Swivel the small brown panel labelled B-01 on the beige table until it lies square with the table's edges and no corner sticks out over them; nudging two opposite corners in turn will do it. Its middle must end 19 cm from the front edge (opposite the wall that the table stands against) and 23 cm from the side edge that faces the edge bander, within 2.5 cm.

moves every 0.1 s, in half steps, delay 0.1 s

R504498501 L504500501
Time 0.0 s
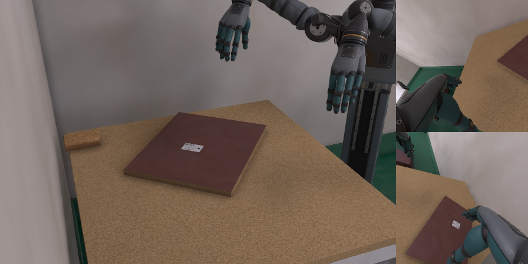C528 R525606570500600500456500410096t515488623i521606624m504606625r487607622l472604602e549574655 L583618508500600500544500590096t515512623i521394624m504394625r487393622l472396602e658593523

Rt507504501i500503499m500501500
Rt537527501i501509496m500509499r500504499
Rt558557487i503525486m500522495r499513495l497504497
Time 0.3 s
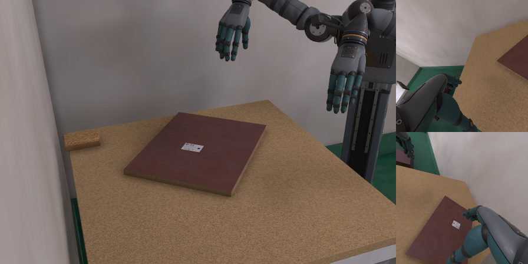C528 R526606570500600500456500410096t517489623i521606624m504606625r487607622l472604602e549574655 L583618508500600500544500590096t515512623i521394624m504394625r487393622l472396602e658593523

Rt549581466i505530479m500538483r497528485l494509493
Rt509586453i504527478m500535479r496531480l490516486
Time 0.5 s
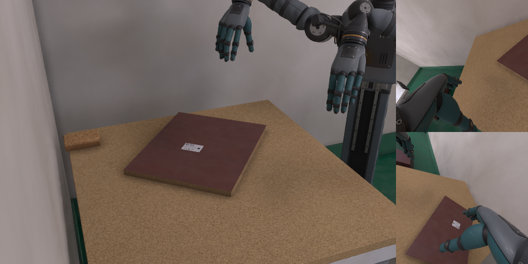C528 R526606570500600500456500410088t553513623i522615620m504617624r487612620l471605602e549574655 L583618508500600500544500590096t515512623i521394624m504394625r487393622l472396602e658593523

Rt486560464r496521484l491516485
Rt481531480i501505495l494508492
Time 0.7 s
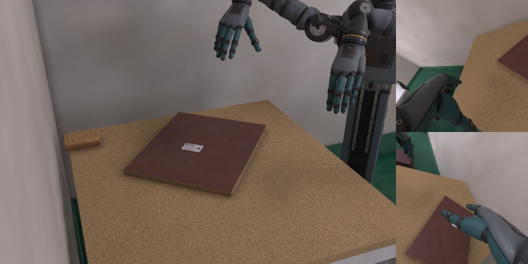C528 R526606570500600500456500410054t578571594i525635607m504644611r485634608l467611597e549574655 L583618508500600500544500590096t515512623i521394624m504394625r487393622l472396602e658593523

Rt489511493i501502497m501500500
Rt494498505i502494505m501474518r501488510l499498501
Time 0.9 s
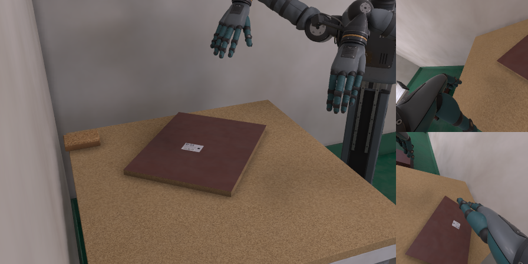C528 R526606570500600500456500410031t563599576i526639603m504652604r483642600l462620590e549574655 L583618508500600500544500590096t515512623i521394624m504394625r487393622l472396602e658593523

Rt491489514i502484512m501417516r504440521l503474514
Rt484482517i503482513m501394475r507402493l512434505
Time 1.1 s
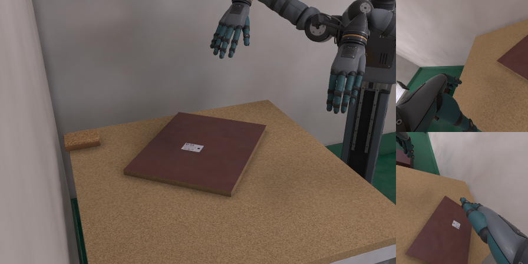C528 R526606570500600500456500410024t559601576i527636605m504645610r483640603l461618592e549574655 L583618508500600500544500590096t515512623i521394624m504394625r487393622l472396602e658593523

Rt478480515i502481510m501424444r506415450l516423471
Rt482488505i501489504m501472451r505458440l511450452
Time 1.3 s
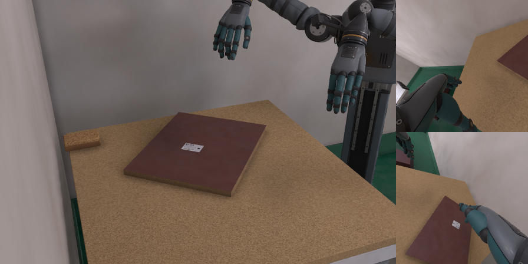C528 R526606570500600500456500410000t550591589i528621617m505567618r485579620l468586606e549574655 L583618508500600500544500590096t515512623i521394624m504394625r487393622l472396602e658593523

Rt489496500i500494501
Rt497498499i500497500m500500493r500501489l503501483
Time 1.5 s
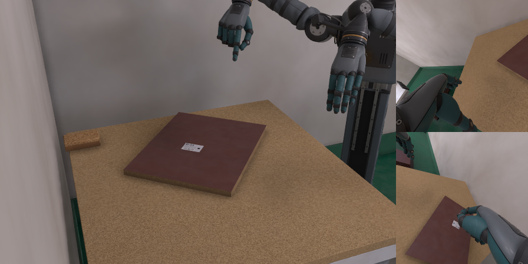C528 R526606570500600500456500410000t536581595i529611622m506540573r490537570l476536572e549574655 L583618508500600500544500590096t515512623i521394624m504394625r487393622l472396602e658593523

Rt500498501i500501499m500501494r500501497l500502494
R499500502t501498501l500500498
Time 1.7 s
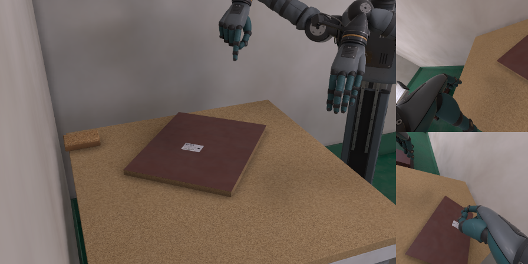C528 R526606570500600500456500410000t532580593i529608622m506540568r490537560l478536558e549574655 L583618508500600500544500590096t515512623i521394624m504394625r487393622l472396602e658593523

R488498504496504500500t500499501l500500499
R466496506488512498500t500499500
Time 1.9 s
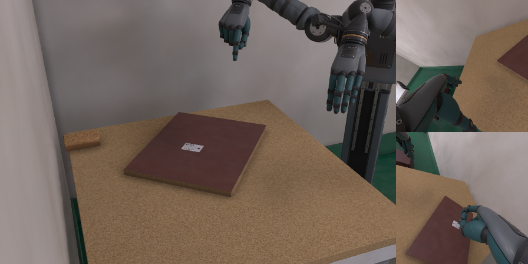C528 R525606570500600500456500410000t533579595i529609621m506541564r490538559l478537555e549574655 L583618508500600500544500590096t515512623i521394624m504394625r487393622l472396602e658593523

R442494508483520494500
R422498514479526492500e482540502
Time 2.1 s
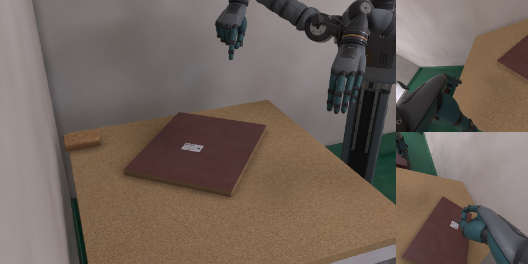C528 R521605570501600496452497412000t533578595i529610621m506541564r490538559l478537555e548576656 L583618508500600500544500590096t515512623i521394624m504394625r487393622l472396602e658593523

R403508520476532491500e478556502 L502498501
R389522523474538488500e475562497
